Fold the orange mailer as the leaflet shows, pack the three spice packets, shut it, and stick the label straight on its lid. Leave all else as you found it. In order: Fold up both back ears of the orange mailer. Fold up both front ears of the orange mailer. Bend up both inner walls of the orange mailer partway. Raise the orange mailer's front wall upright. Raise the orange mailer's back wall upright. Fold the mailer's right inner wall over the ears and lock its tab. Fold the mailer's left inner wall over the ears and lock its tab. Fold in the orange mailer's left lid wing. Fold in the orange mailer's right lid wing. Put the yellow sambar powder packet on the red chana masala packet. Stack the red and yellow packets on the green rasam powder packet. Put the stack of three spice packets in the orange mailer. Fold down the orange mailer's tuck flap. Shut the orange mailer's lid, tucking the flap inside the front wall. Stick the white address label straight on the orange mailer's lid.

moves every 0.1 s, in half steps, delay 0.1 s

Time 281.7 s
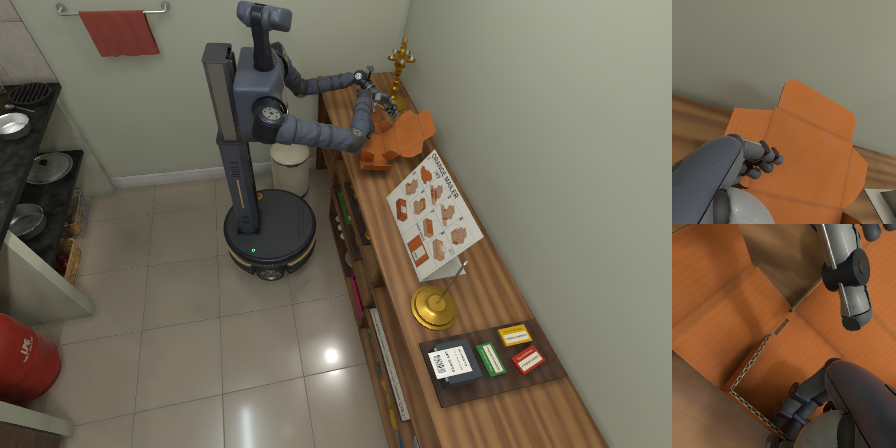C553 R548792601457590494589544512000t516538623i522553625m505553622r488551620l472552609e531733521 L577768618510535407403484484096t515511623i521395624m504395625r487394622l472398603e472773666

R511504486 L507508492
R508506489 L508508494
R505508493 L508508494503502501500
R505510496t499520492m500496498r501498499 L506508495
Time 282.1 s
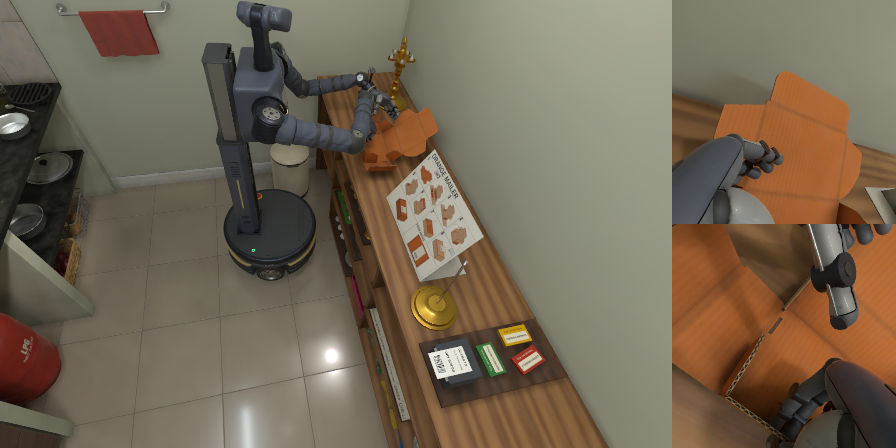C553 R549792599457590494589544512000t516537623i522552624m505553622r487551620l472552609e532733519 L578769616509535407402484485096t515511623i521395624m504395625r487394622l472398603e474773665

L505504496
hold
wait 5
L502502499
hold
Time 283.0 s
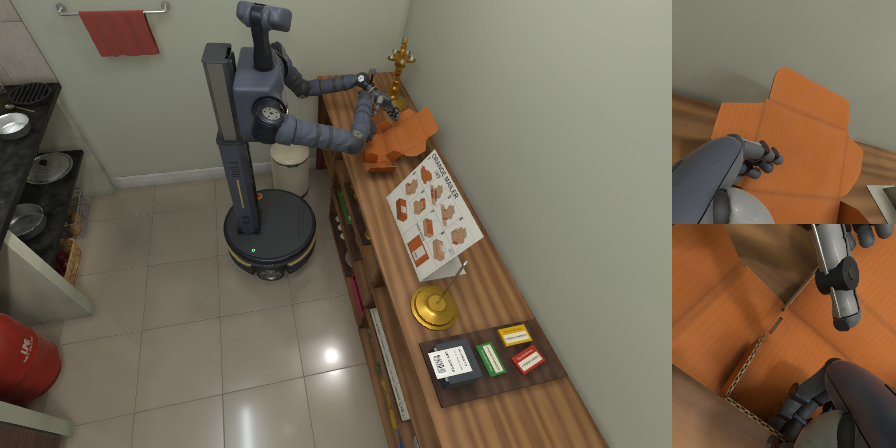C553 R549792599457590494589543513000t516537623i522552624m504553622r488551620l472552609e532733519 L579770615508536407402484485096t515511623i521395624m504395625r487394622l472398603e474773664

hold
Rt501526489i498482491m500495498 L504516498500504500500
R503508496t501527488i498481491 L505528496500506500500
Rm500494497r500498499 L503530496
R503508496 L501526497500502500500
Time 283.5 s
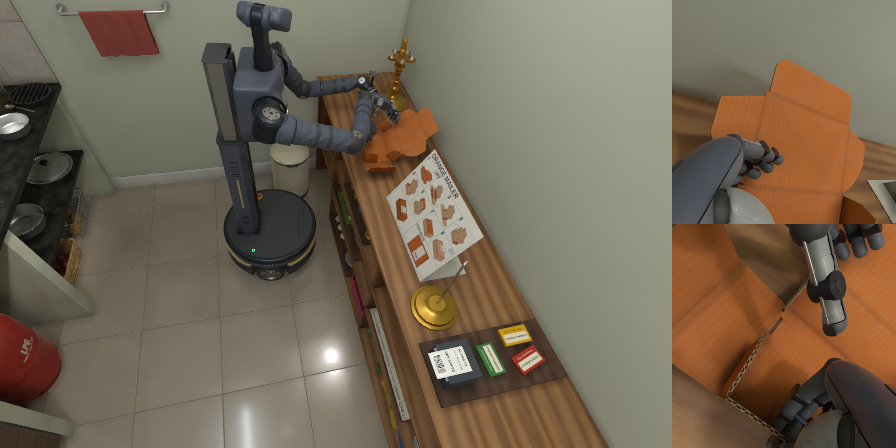C553 R549792599457590494589543513000t515537623i520552624m504553622r488551620l472552609e532733519 L579774615506536407402484488096t515511623i521395624m504395625r487394622l472398603e475774663

R503508496498502505500i500481490 L495522498
L488518499
L485514501498500501500
L484508499497500499500
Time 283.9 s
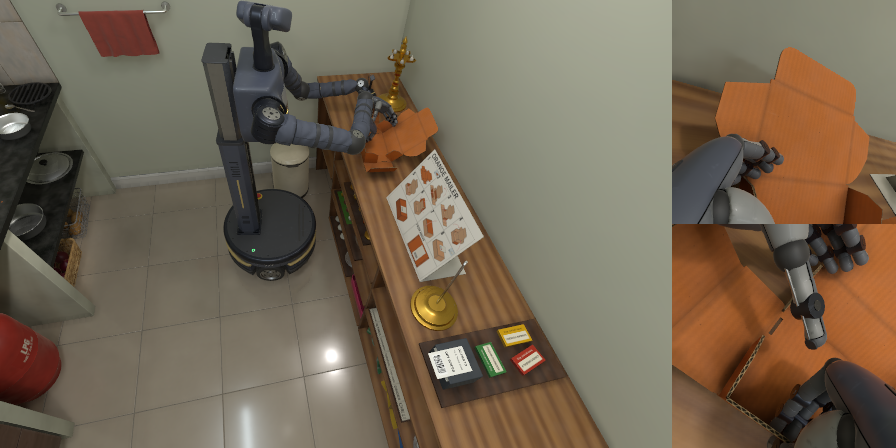C553 R549792599457590494589543512000t515537623i520552624m504553622r488551620l472552609e532733520 L577778615505535407402484488096t515511623i521395624m504395625r487394622l472398603e472776663

L484502499493500495500
L482502500490498494500
L480500501488498494500r499503501
L478498500488498494500
